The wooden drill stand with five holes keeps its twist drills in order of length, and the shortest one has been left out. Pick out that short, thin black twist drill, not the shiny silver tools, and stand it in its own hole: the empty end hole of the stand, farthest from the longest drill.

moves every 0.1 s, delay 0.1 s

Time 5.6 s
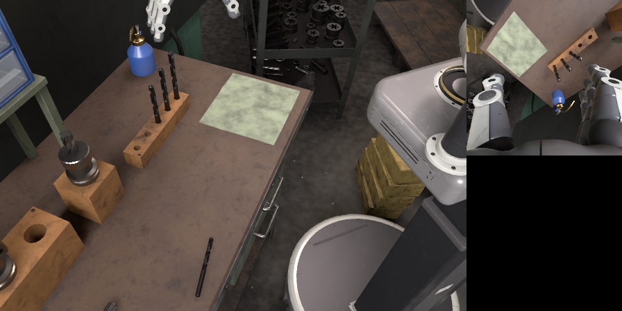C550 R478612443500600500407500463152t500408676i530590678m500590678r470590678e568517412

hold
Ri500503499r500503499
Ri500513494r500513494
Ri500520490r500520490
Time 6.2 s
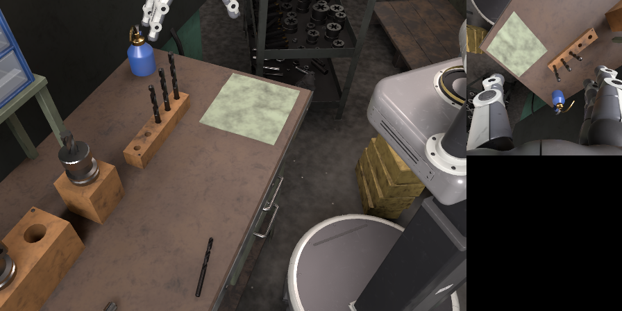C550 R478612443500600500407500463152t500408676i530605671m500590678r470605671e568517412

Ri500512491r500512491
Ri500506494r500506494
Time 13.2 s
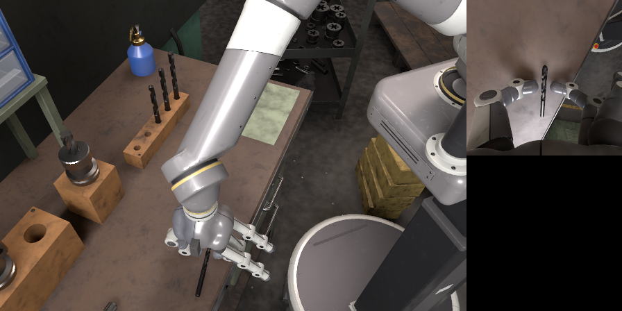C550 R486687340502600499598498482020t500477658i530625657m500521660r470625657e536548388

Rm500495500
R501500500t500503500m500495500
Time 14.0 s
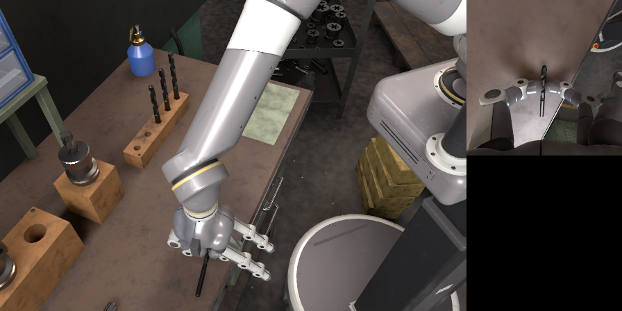C550 R486687340502600499598497482004t500484658i530625657m500511661r470625657e536548388

R500500500t500502498i500494505m500493496r500494505
R500498500i500494505m500494498r500494505
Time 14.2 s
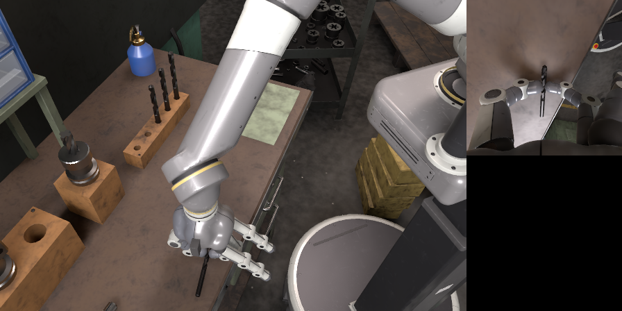C550 R486688340503600499598497482004t500484658i530623658m500511660r470623658e536548388

Rt500503499i500495504m500495498r500495504
Ri500495504r500495504
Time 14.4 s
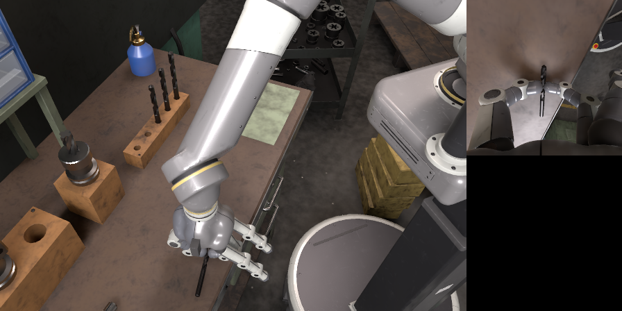C550 R486687340502600499598497482002t500484657i530619661m500510659r470619661e536548388

Rt500504498i500494504m500495497r500494504
Rt500505498i500494504m500494497r500494504
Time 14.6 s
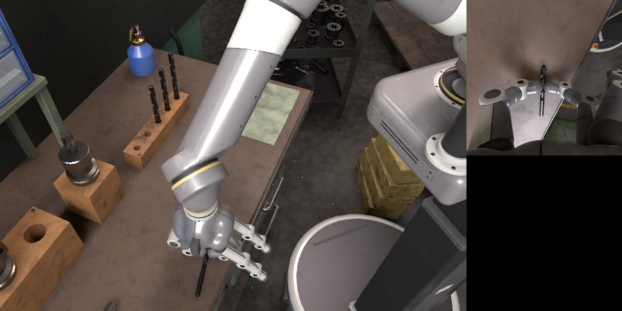C550 R486687340503600499598497482002t500484658i530617663m500509660r470617663e536548388

Ri500494504m500493497r500494504
hold
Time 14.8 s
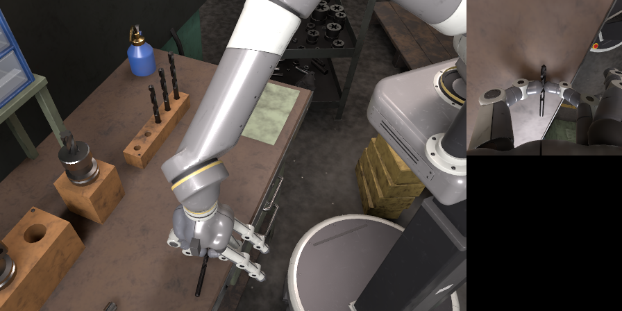C550 R486687340503600499598497482002t500484658i530613666m500510660r470613666e536548388

Rt500506497i500495504m500491495r500495504
R500498500t500507497i500495504m500490495r500495504
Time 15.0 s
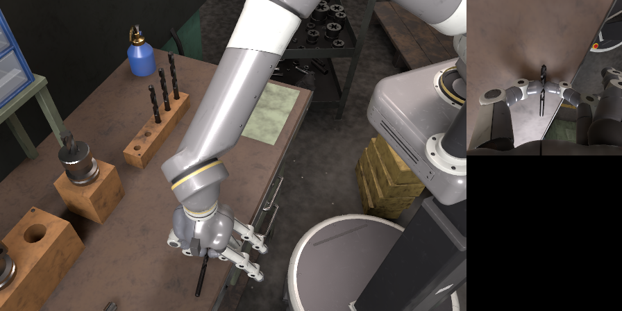C550 R486687340502600499598497482002t500485658i530610668m500510660r470610668e536548388

R500496500t500507496i500494504m500489494r500494504
R500492501
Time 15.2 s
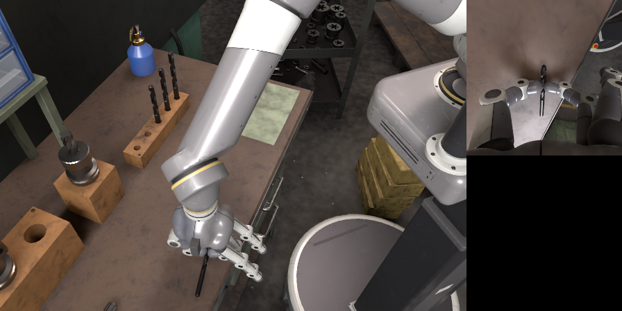C550 R486687340503600499598497482002t500485658i530608670m500510660r470608670e536548388

R501489503t500508496m500488493
R501485506502500500500t500508495i500497501m500487492r500497501
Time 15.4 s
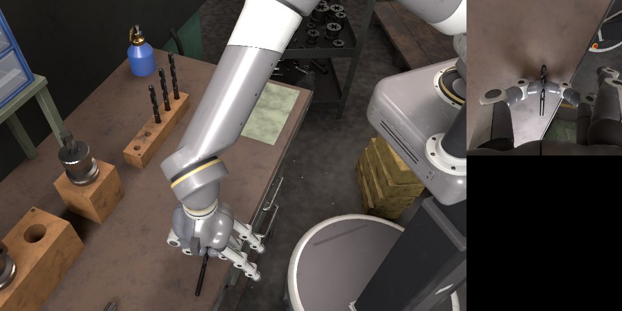C550 R486685340502600499598497482001t500485658i530604672m500510660r470604672e537547388

R501481509503500500500t500509495i500496502r500496502
R500476514507499501500i500495502r500495502
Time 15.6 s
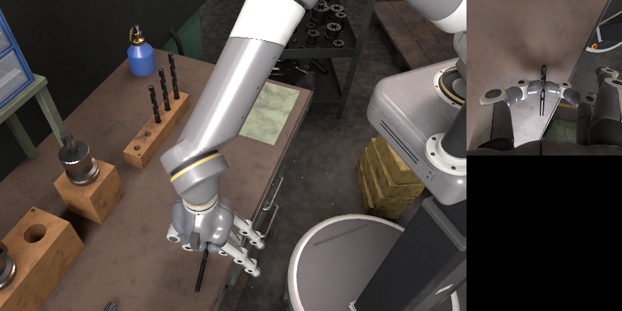C550 R486682341502600500598498482001t500485658i530603673m500510660r470603673e538545389

R499473519512498502500i500494503r500494503
R498474520515495502500
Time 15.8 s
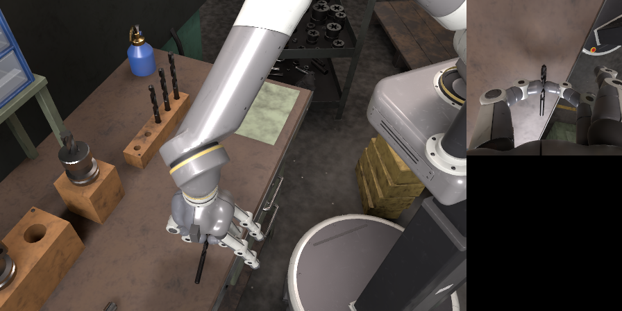C550 R486677344502600505598499482001t500485658i530600674m500510660r470600674e541541388

R497478520517493501500
R496480519518492501500
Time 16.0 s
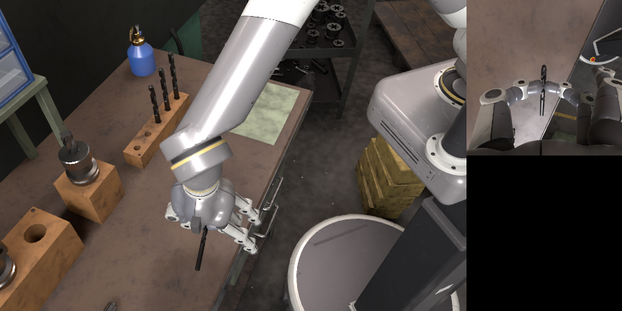C550 R486671349499599515599503486001t500485658i530597676m500510660r470597676e544537385

R495481519517491501500
R494482519517491501500
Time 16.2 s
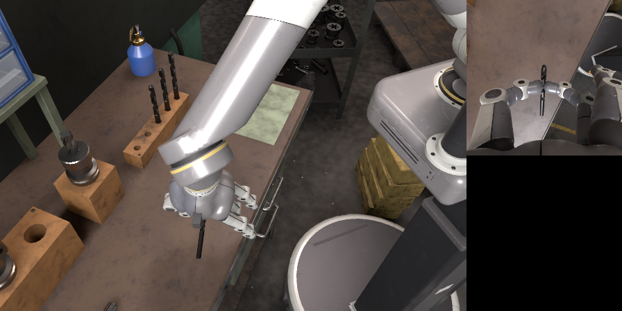C550 R485667354497596528600505493001t500485658i530595676m500510660r470595676e546536381

R493483520517491502500
R491484520516490503500
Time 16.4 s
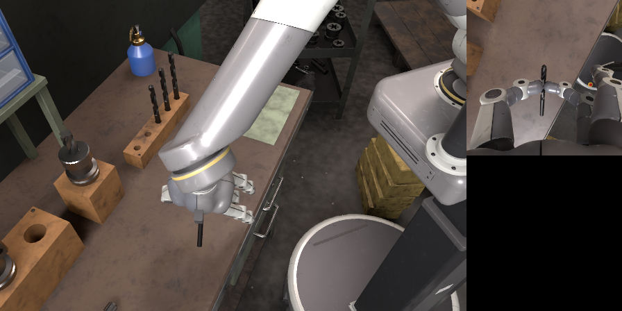C550 R484663358495592539600506500001t500485658i530595676m500510660r470595676e548535377

R491484521516490503500
R490484521516490503500
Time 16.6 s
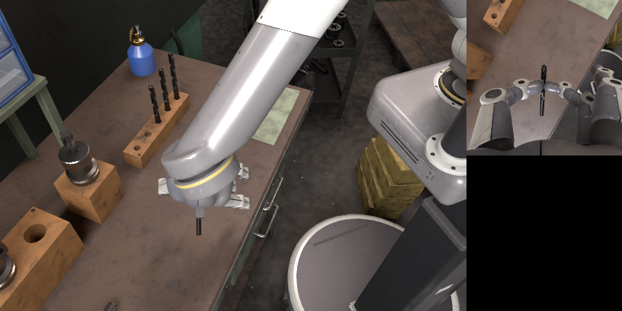C550 R482659363489587548599507509001t500485658i530595676m500510660r470595676e549534374

R489485521516490504500
R487487520516490505500
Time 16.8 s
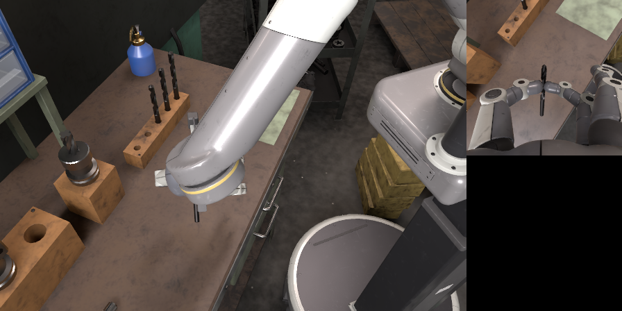C550 R479656368484581557598508517001t500485658i530595676m500510660r470595676e551534371

R486487520516490505500
R485488520516491505500
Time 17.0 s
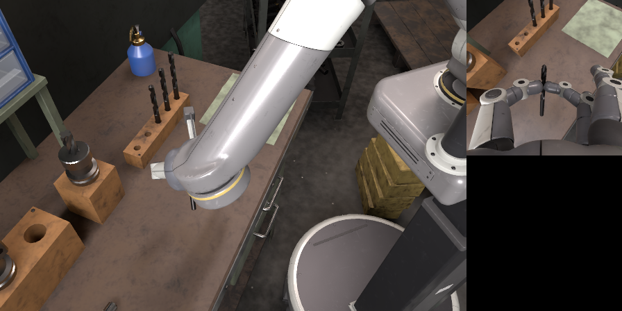C550 R476652372476573564596509525001t500485658i530595676m500510661r470595676e552534369

R484489520516491506500
R484490520516490506500
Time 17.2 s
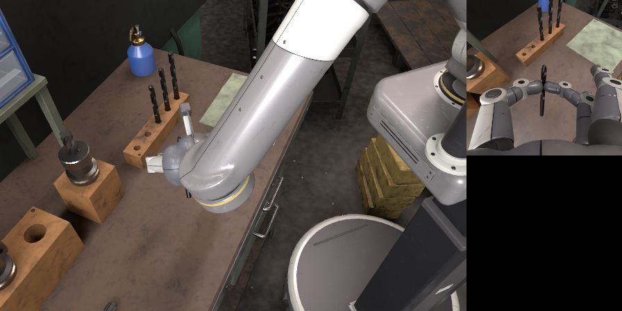C550 R473649377469564570594509533001t500485658i530595676m500510661r470595676e553534366

R483491519515490506500
R482492519515490507500
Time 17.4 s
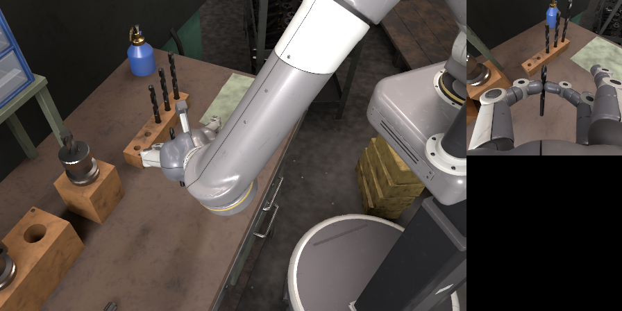C550 R469647382461554574591508541001t500485658i530595676m500510661r470595676e553536363

R481494518515490508500e492513493
R480496517515491508500
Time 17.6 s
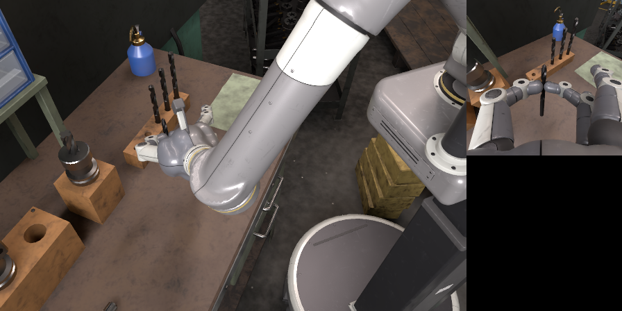C550 R465645386453544577587508548001t500485658i530595676m500510661r470595676e553537360

R479499518515491508500e489519491
R479500517515491508500e485522494
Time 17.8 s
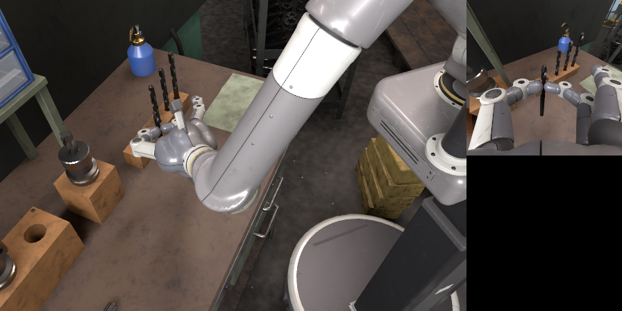C550 R460644390446533578583507555001t500485658i530595676m500510661r470595676e550541359

R478503518515491507500e484527493
R475507521514492507500e483533491
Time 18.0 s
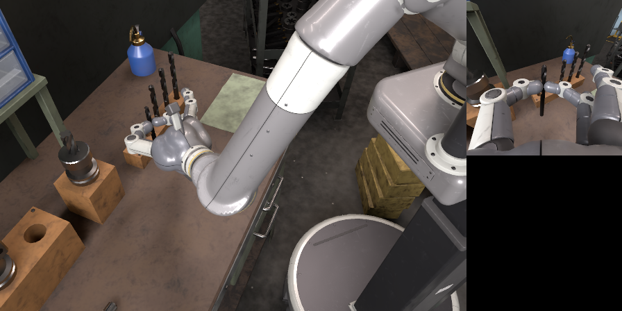C550 R455643393439521577579505561001t500485658i530595676m500510661r470595676e547545358

R474512521513494506500e482537492
R478513518509496505500
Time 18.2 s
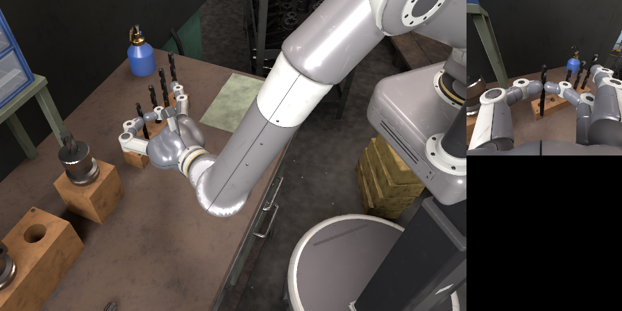C550 R449644398434510575575502566001t500485658i530595676m500510661r470595676e544552356

R484512514504497503500
R492507509
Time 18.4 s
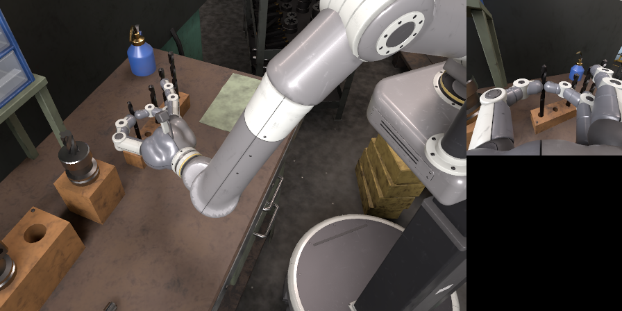C550 R444647402432502573573500568001t500485658i530595676m500510661r470595676e540559355

R497503504
R499501501
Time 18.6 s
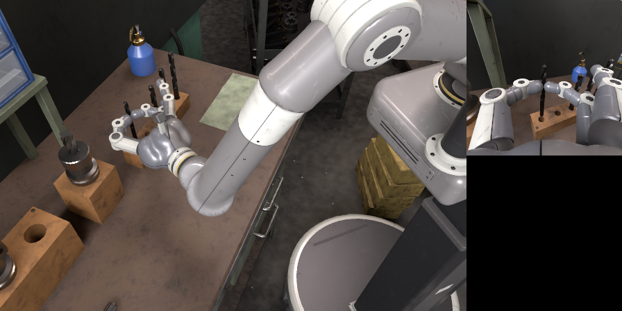C550 R442649404431501573573500569001t500485658i530595676m500510661r470595676e538562356

hold
hold
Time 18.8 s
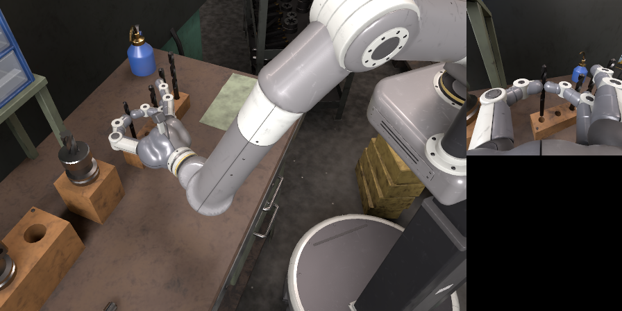C550 R442649404431501572572500569001t500485658i530595676m500510661r470595676e538563356

R500506501501500500500
R499512502
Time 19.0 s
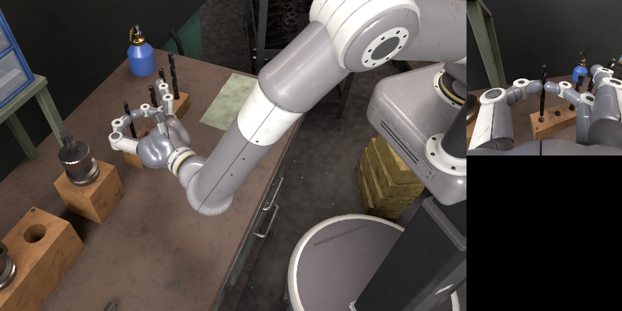C550 R442649405431501572572500569001t500485658i530595676m500510661r470595676e538562356

R499513501
R500510501
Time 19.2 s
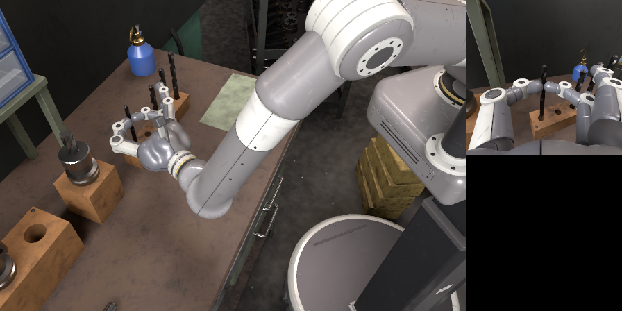C550 R441652405431500572572500569001t500485658i530595676m500510661r470595676e537565355

R500510500
R500511500
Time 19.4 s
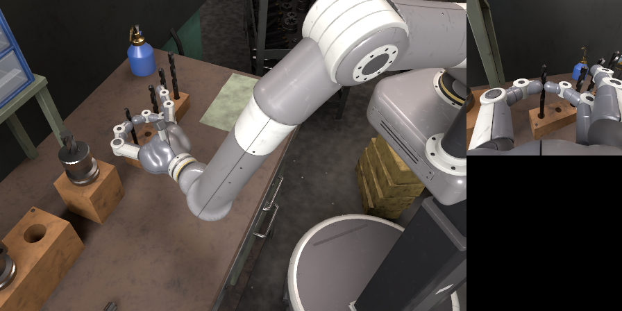C550 R441655405431500572572500569001t500485658i530595676m500510661r470595676e537567355

R500514500500500499500
R501515500
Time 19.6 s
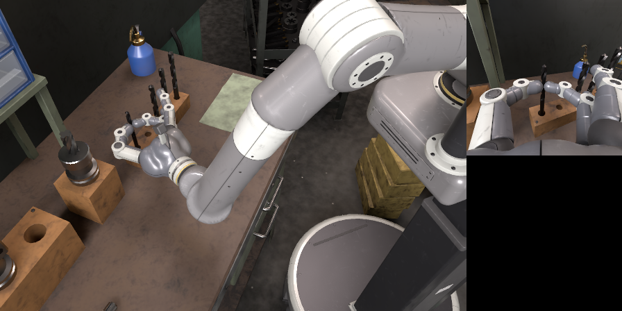C550 R441657405431500572572499569001t500485658i530595676m500510661r470595676e536570355

R501515500
R500513500
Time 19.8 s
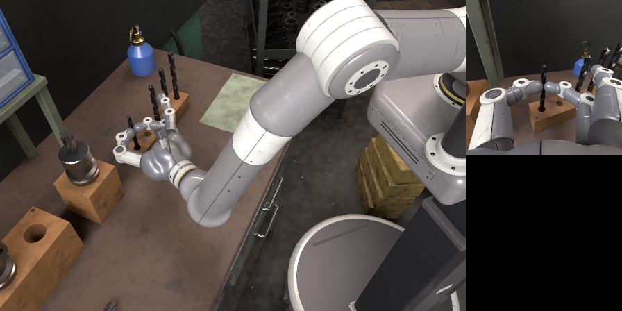C550 R441661405431501572572499569001t500485658i530595676m500510661r470595676e535572355

R500510500
R501507501
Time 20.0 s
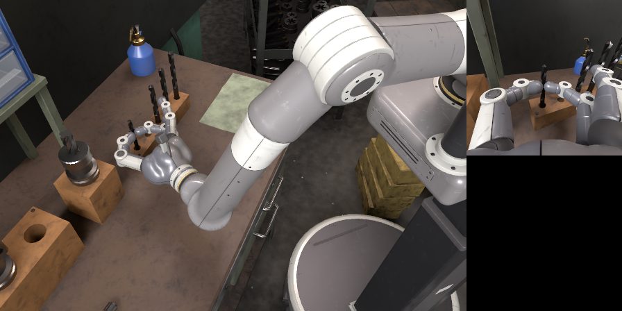C550 R441664405431500572572499569001t500485658i530595676m500510661r470595676e535575354

R501504500
hold
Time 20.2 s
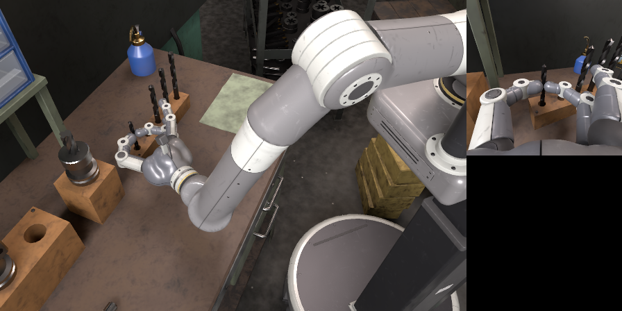C550 R441665405431500572572499569001t500485658i530595676m500510661r470595676e534577354

hold
R500500500500500500500
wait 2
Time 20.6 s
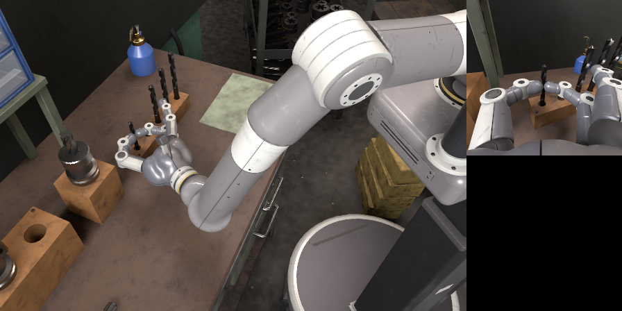C550 R441665405431500572572500569001t500485658i530595676m500510661r470595676e534577354

hold
Rt500507496i500499500m500488493r500499500
Rt500503498m500495497
Rt500499500i500501500m500501500r500501500
Rt500498500i500501500m500502500r500501500
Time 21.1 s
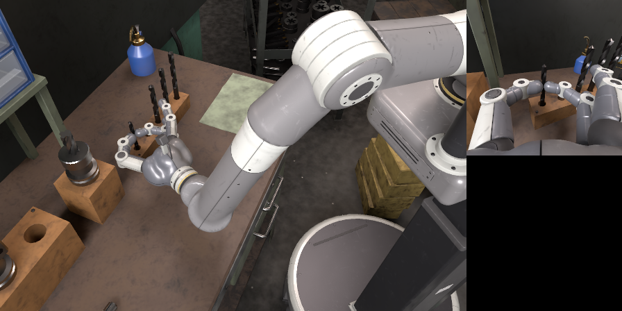C550 R441665405431500572572499569001t500485658i530594676m500510661r470594676e534577354

Rt500496500m500504500
Rt500493500i500506497m500508500r500506497
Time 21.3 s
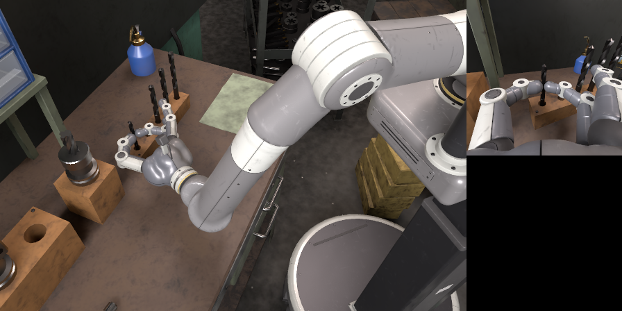C550 R441665405431500572572499569002t500485658i530596676m500510660r470596676e534577354

Rt500495500i500517491m500507500r500517491
Rt500497500i500520487r500521487
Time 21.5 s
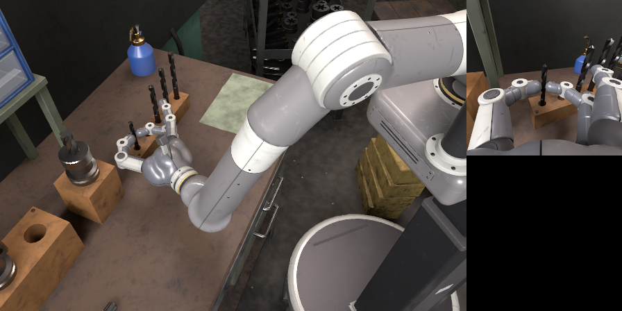C550 R441665405431500572572499569009t500482658i530596676m500514660r470596676e534577354

Ri500519487r500519487
Ri500511491r500511491
